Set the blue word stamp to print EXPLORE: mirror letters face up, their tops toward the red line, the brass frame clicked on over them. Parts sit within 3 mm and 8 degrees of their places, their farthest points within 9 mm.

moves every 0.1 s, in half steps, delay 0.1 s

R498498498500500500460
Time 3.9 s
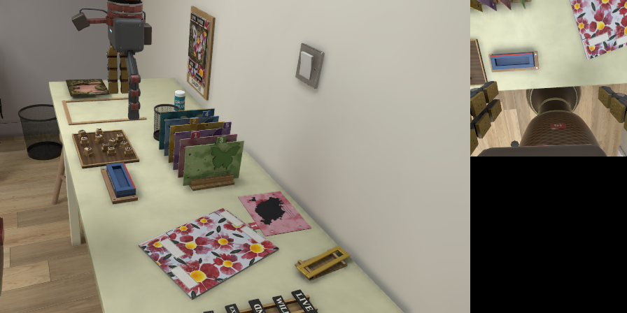C527 R453584457499600500541500409132e381449419

R494498504500502500460
R488502516502504498460
R474508540502510498500
R456514566502516500460
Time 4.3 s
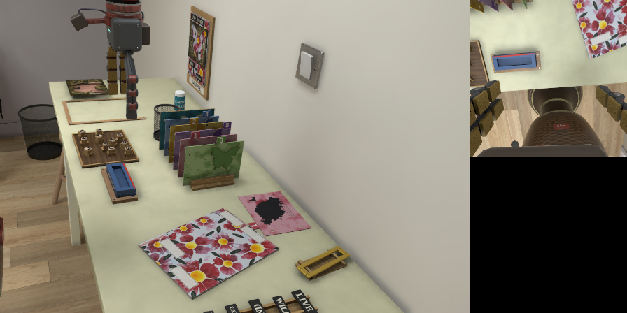C527 R451585461500600500538500407120e380449420

R441520590500526500460
R433524608502534500460
R427526617502542500460
R425526617502546502460
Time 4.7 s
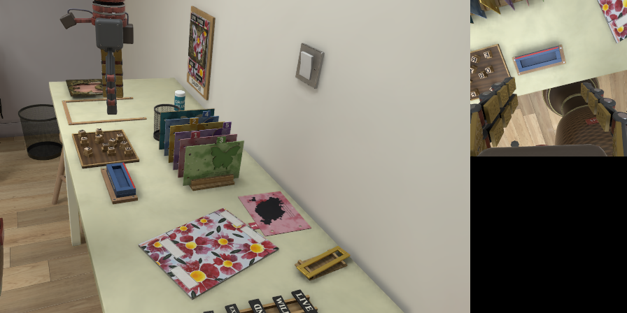C527 R438590482501600499515499401084e380451428

R425528617504548502460
R427530617504550502460
R427532617504550502462
R427532617504550502500
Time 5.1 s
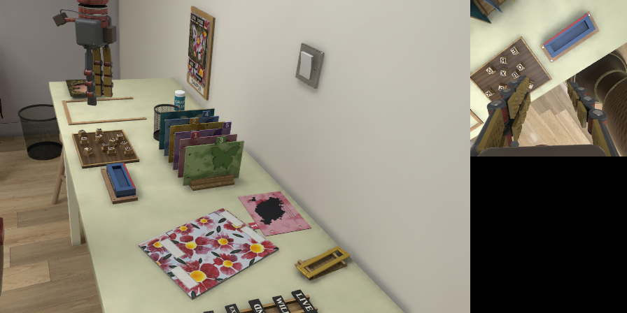C527 R422597506501600499480499402047e381455442

R427534617504548502500
R427538615504546502500
R431544607502540502500
R439546594502534500500
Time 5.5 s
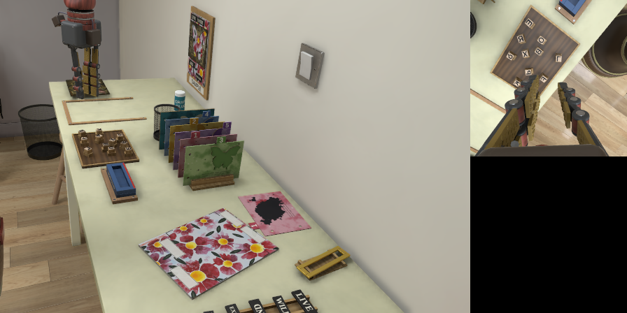C527 R407606530500600499450499413027e379463459

R455548574504526500500
R468550548504518502500
R482544524504510502500
R494530508
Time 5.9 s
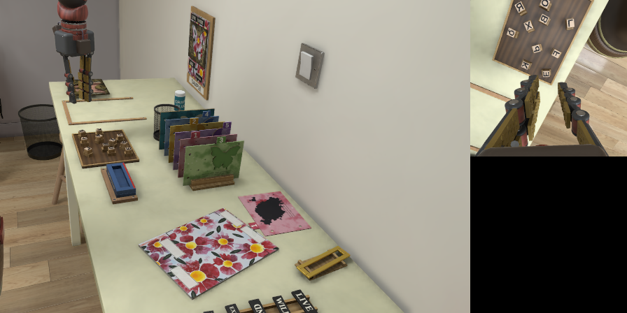C527 R400616541500600499439499421027e378471471

R500514500
R500504496
hold
hold
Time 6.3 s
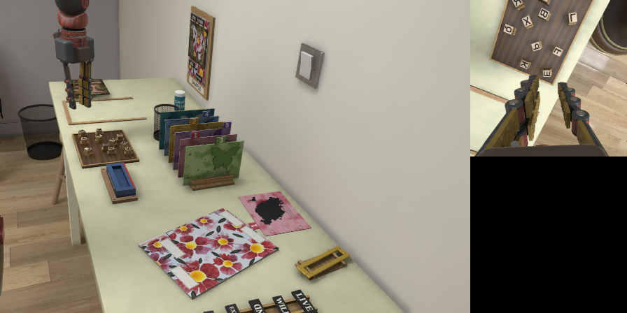C527 R400619542500600500439500421027e379472472

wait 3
R500492496
hold
R498494496
hold
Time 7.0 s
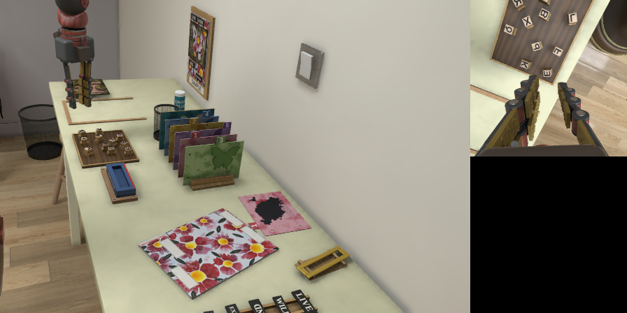C527 R400618541500600500439500421027e379472472

hold
R500506498
R502516498
R504532500
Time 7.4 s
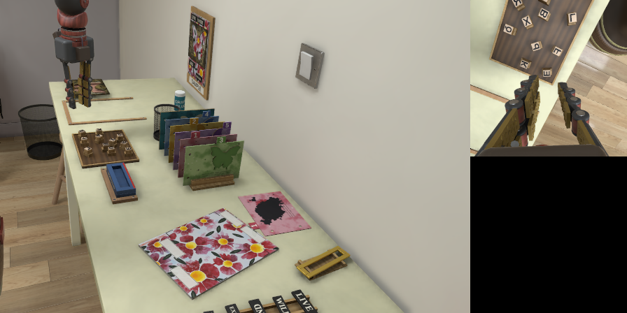C527 R400619541500600500439500421027e379473473

R504542500
R500554498
R500556498
R498556498
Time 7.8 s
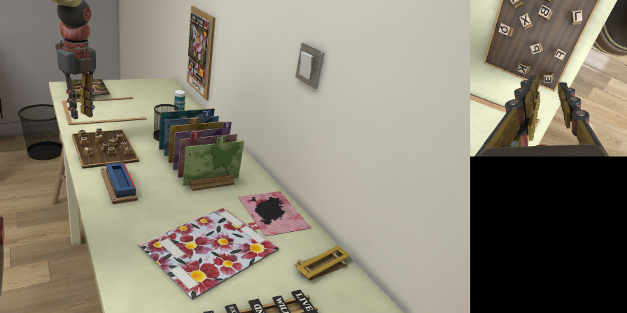C527 R401629542500600500439500421027e381479478

R500550498
R498538496
R500524498
hold
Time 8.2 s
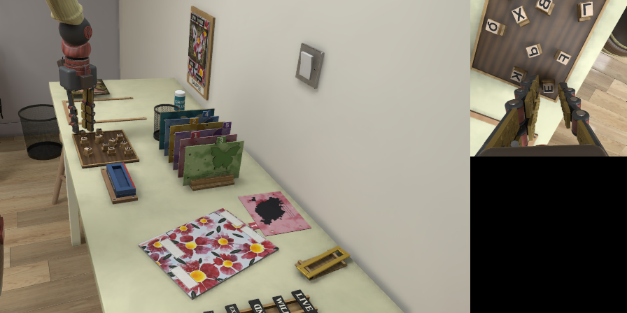C527 R401640542500600500439500421027e382485482

hold
R498496496
hold
hold
